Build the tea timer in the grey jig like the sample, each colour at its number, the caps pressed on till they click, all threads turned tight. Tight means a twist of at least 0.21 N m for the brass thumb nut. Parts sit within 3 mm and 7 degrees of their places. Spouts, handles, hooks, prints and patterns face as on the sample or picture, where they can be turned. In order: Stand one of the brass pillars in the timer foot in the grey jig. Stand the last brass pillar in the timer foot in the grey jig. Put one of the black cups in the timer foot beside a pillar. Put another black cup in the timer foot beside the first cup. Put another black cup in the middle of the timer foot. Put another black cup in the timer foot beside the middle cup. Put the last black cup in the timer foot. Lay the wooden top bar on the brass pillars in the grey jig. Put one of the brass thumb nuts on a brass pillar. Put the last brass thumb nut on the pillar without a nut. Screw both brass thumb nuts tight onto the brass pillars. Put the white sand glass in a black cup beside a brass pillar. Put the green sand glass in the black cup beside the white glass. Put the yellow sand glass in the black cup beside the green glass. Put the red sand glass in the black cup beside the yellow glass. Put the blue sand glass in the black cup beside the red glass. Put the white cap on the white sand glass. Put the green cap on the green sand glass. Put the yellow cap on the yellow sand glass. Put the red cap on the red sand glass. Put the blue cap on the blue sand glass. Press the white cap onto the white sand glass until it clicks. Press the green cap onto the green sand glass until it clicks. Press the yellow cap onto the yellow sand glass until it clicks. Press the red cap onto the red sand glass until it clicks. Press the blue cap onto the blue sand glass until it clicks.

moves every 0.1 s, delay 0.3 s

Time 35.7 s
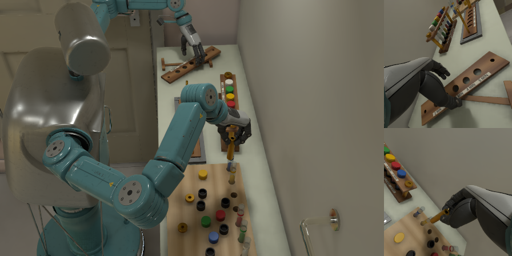C545 R530711452500600501597500526009t515535624i521561626m504556624e475685381 L505753602499600500434499575068t515495624i521412626m505412625e421707625

R482500551
R482500551e512485543
R483500551e509485544
R483500551
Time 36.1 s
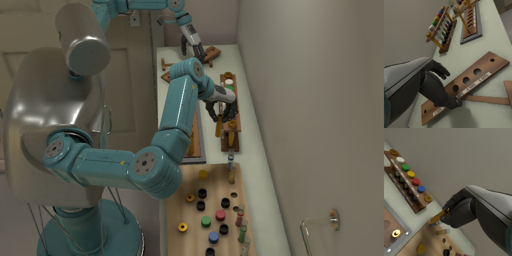C545 R523711474499600500597501526009t515535624i521561626m504556624e482679395 L505753601499600500434499575068t515495624i521412626m505412625e421707625

R482500551
R482500551
R482500551
R483500551e495493550
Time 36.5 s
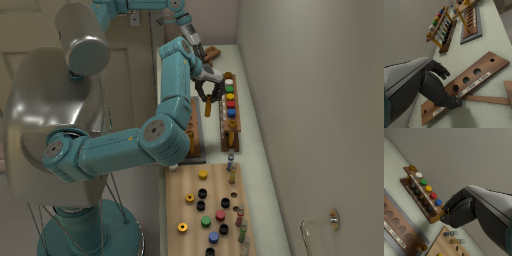C545 R516711496499600500597501526009t515535624i521561626m504556624e487673414 L505753602499600500434499575068t515495624i521412626m505412625e421707625

R483499551e490492551
R482499551
R482500551
R483501548
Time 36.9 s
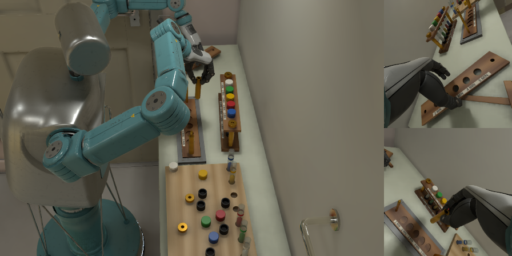C545 R508711518499600500597501526009t515535624i521561626m504556624e487670435 L505753601499600500434499575068t515495624i521412626m505412625e421707625

R487508536
R492514522
R498511509
hold
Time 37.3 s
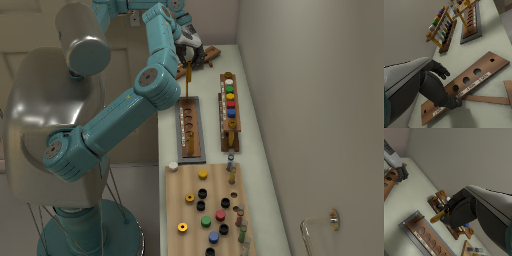C545 R501711538499600500597501526009t515535624i521561626m504556624e481670456 L505753602499600500434499575068t515495624i521412626m505412625e421707625

R500500500
hold
hold
R500504499504501499500t504515495i499485494
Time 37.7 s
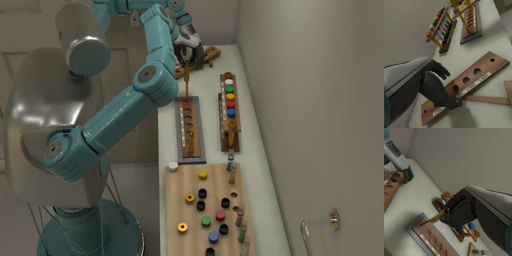C545 R500715542499600501597500526009t515535624i521561626m504556624e480672462 L505753601499600500434500575068t515495624i521412626m505412625e421707625

R501508498507501499500
R501514498 L500500500
R500520499e504504496
R499530500
R500537500
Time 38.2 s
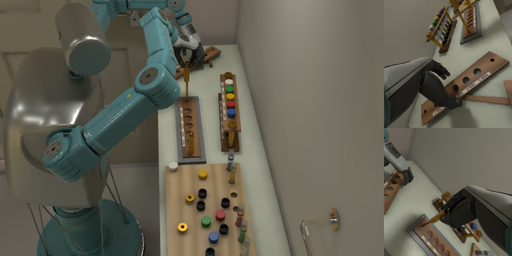C545 R500717542501600506597498525009t515535624i521561626m504556624e481673459 L505753602499600500434500575068t515495624i521412626m505412625e421707625

R501540500t504516494i499484494
R500538500e512528501 Le499500500
R499529500e512532500
R500519500t502513496i500488496e509527500
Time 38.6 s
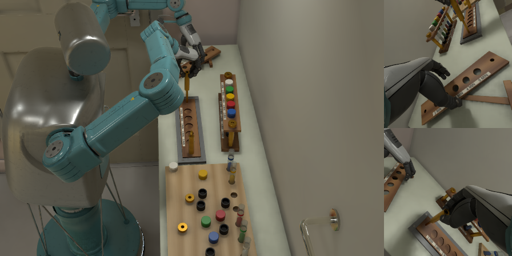C545 R500728542501600507597498525009t515535624i521561626m504556623e484677459 L505753602499600500434500575068t515495624i521412626m505412625e421707625

R500509500t500504499i500496499
Rt500499500i500501500m500501500
Rt500499500i499501500m500502500
Rt500498500i500502500m500503500
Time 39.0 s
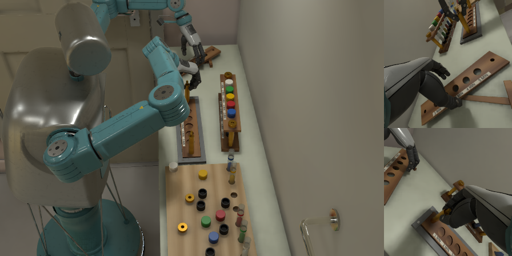C545 R500741542500600507597498525009t516534624i521561626m504556623e488688460 L505753602499600500434499575068t515495624i521412626m505412625e421707625

Rt500498500i500502500m500503500
Rt500496500i500504500m500504501
Rm500504501
Ri500502500m500505501
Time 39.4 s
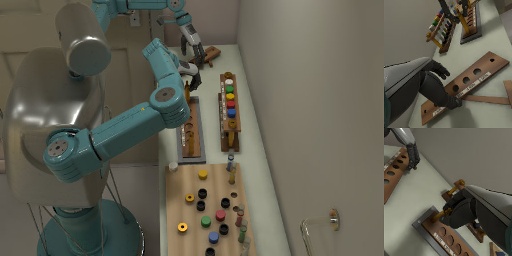C545 R500742542500600507597498525013t516532624i521563626m504557623e488689460 L505753602499600500434500575068t515495624i521412626m505412625e421707625

Rm500504501
Rm500503501
Ri500499499
Rm500501500
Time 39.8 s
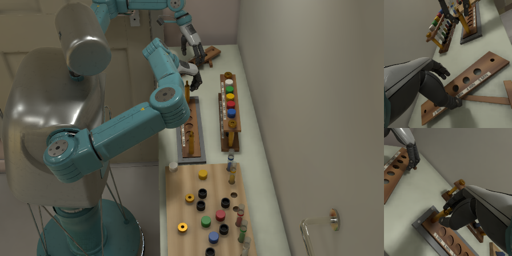C545 R500742542500600507597498525021t515529624i521566626m504562624e488689460 L505753602499600500434500575068t515495624i521412626m505412625e421707625

Rm500501500
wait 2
R500485500
R501469497t500496500i500504500m500504500
R504464485t500493500i500506500m500506500
R507470470500501500500
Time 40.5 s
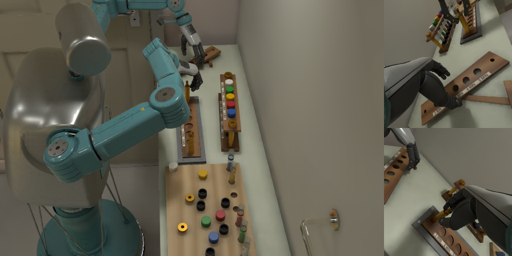C545 R500742542500600507597498525022t515528624i521565625m504566625e488689460 L505753602499600500434500575068t515495624i521412626m505412625e421707625

R511478457500502500500e508484461
R513485450499503501500e506484454
R513489448498503501500e505488451
R514492447498503500500e503493451
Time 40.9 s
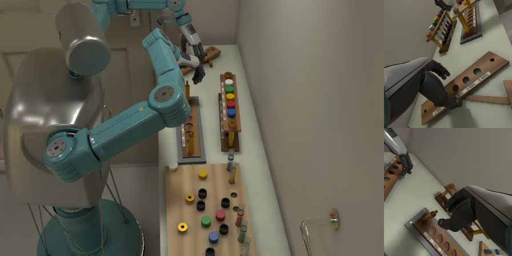C545 R502729536501600507597498525032t515523624i521570625m504571625e489684453 L505753602499600500434500575068t515495624i521412626m505412625e421707625

R514493447499503500500
R513495447499503501500
R514496447498503501500
R514497447498503500500
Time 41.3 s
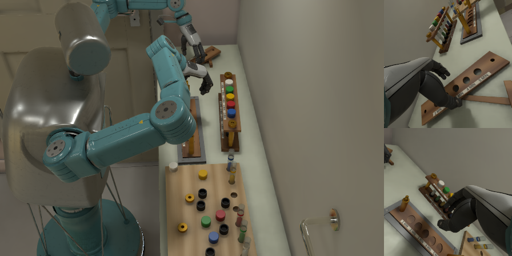C545 R507723514501600506598498520035t515522624i521571625m504572625e491678433 L505753602500600500434500575068t515495624i521412626m505412625e421707625

R513499447e489506450
R513501447499502500500e486508451
R514504447498503500500e484509456
R514507448498503501500e482511458
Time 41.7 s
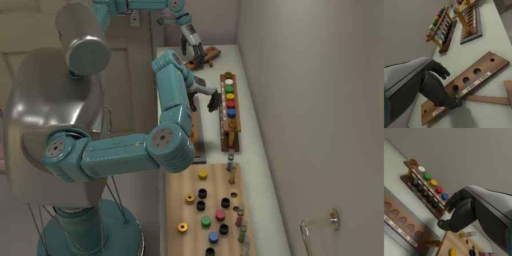C545 R513722491501600504599499516035t515522624i521571625m504572625e490680411 L505753602499600500434500575068t515495624i521412626m505412625e421707625

R513509448499503500500
R513512448499503500500
R513516449499503500500
R513519450498503500500
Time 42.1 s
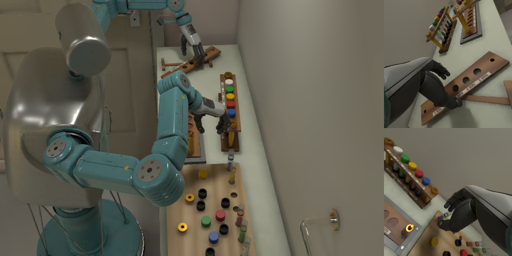C545 R518723469500600503599499513035t515522624i521571625m504572625e483684392 L505753602499600500434500575068t515495624i521412626m505412625e421707625

R512521452
R512524455499502500500
R510530463499502500500
R507534473499502500500e483513485
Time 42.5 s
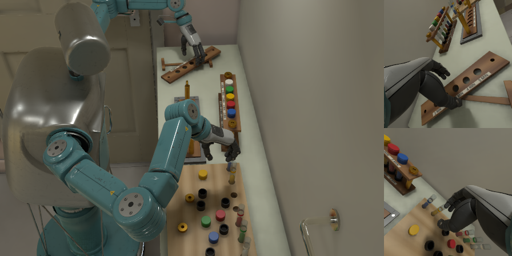C545 R523730447501600501600499509035t515522624i521571625m504572625e472693376 L505753602499600500434500575068t515495624i521412626m505412625e421707625

R504533484
R501528493500501500500
R500518498
hold
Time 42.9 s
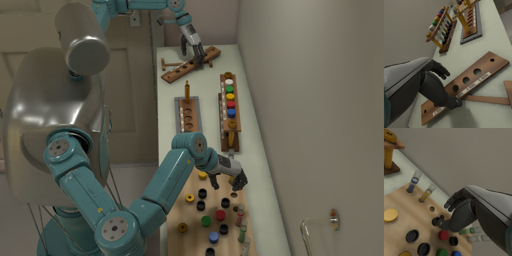C545 R527742431500600500600500506035t515522624i521571625m504572625e463700367 L505753602499600500434500575068t515495624i521412626m505412625e421707625

hold
hold
hold
R501508501t500502500i500498500m500497500
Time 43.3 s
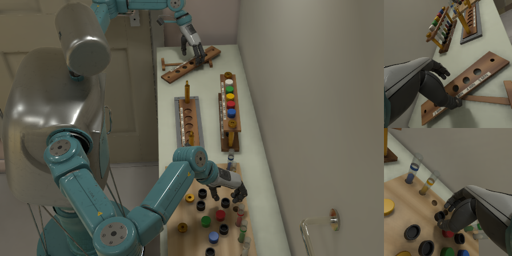C545 R528750429500600500600500505035t515522624i521571625m504572625e462703366 L505753602499600500434500575068t515495624i521412626m505412625e421707625

R501516500t500508500i500493500m500492500
R500514500t500501500i500500501m501500500
R500505500t500506499i500497499m500499499
Rt500502500i500497500m500496500
Ri500495500m500496500
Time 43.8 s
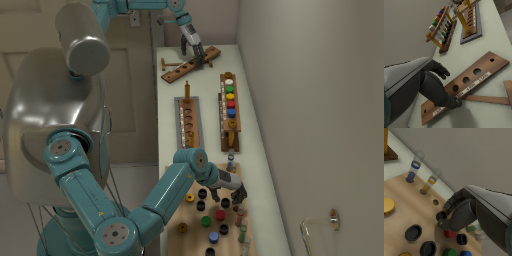C545 R528753429500600500600500506030t515524624i521569625m504569625e462704366 L505753602499600500434500575068t515495624i521412626m505412625e421707625

Rt500502501m500496501
R500498500t500499500i501500500m500501500
R500485501t500505499i500497499m500499499
R499470503t501510497i500494498m500497498
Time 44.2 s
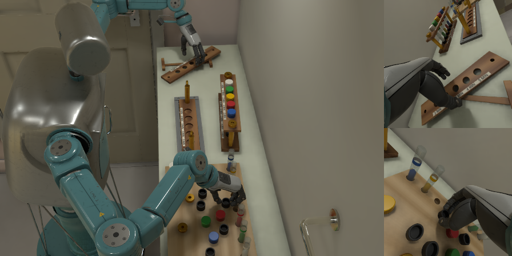C545 R528754429501600500600499505023t515528624i521566625m504565625e462705366 L505753602499600500434500575068t515495624i521412626m505412625e421707625

R497459510t500505499i499497499m500498499
R494456519t500506499i500496499m500497500e511479510
R492462531t500507499i500494499e519477518
R489471541t501509498i500493498m500496499e525478525
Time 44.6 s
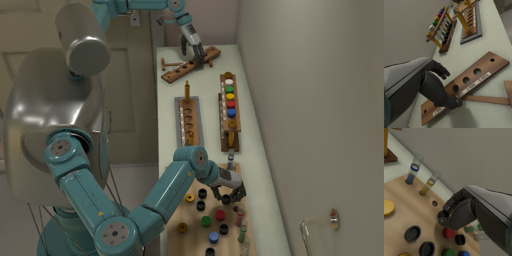C545 R528748429501600500600499505021t515529624i521564625m504564625e463703366 L505753602499600500434499575068t515495624i521412626m505412625e421707625

R487482548
R487489550t501511497i499492498m500495498
R486493551t501513497i499492498
R485496552t501514496i499491497m500495498e526484542
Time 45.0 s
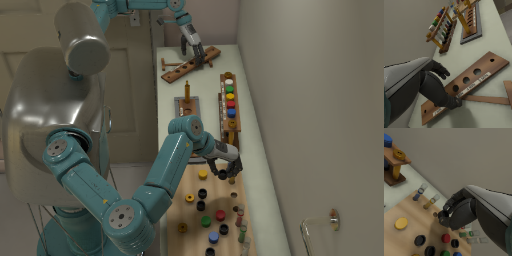C545 R524732442501600500600499505020t515529624i522564625m504564625e470694373 L505753602499600500434499575068t515495624i521412626m505412625e421707625

R486499552t501515496e523484545
R486502551
R486505551
R486509551
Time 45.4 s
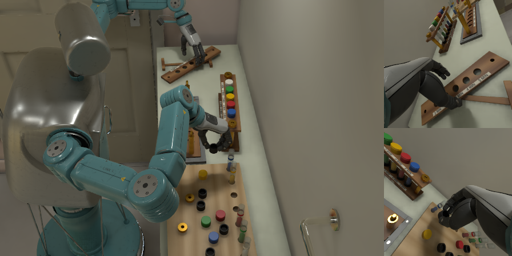C545 R519729463501600500600499505019t515530624i521563625m504563625e482687389 L505753602499600500434499575068t515495624i521412626m505412625e421707625

R486512551
R486515549500499500500e509501552
R487518548e506504550
R487520548e503507550
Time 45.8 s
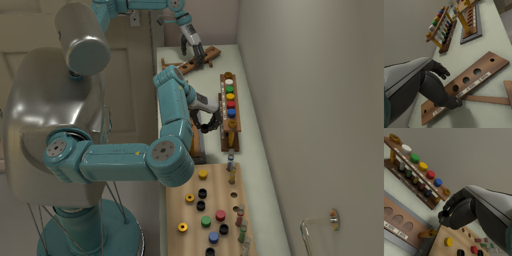C545 R513731485500600500600500505018t515530624i521563625m503563625e491684410 L505753602499600500434499575068t515495624i521412626m505412625e421707625

R487521547e500509549
R487522547e497511548
R487522547m501494498e493511549
R488522545e491515546
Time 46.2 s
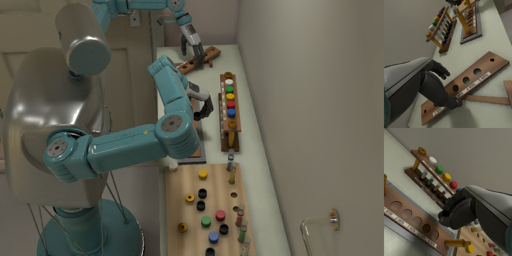C545 R507738506500600499600500506018t515530624i521562625m503563625e494686432 L505753602499600500434499575068t515495624i521412626m505412625e421707625

R490522533e494522533
R494522518e498525518
R498514507e500516507
R500505502
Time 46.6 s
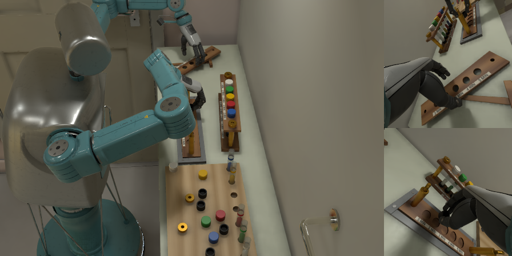C545 R502747526500600499600500506018t515530624i521562625m504564625e491691453 L505753602499600500434499575068t515495624i521412626m505412625e421707625

hold
hold
R500502501499500500500
R500505502497500500500
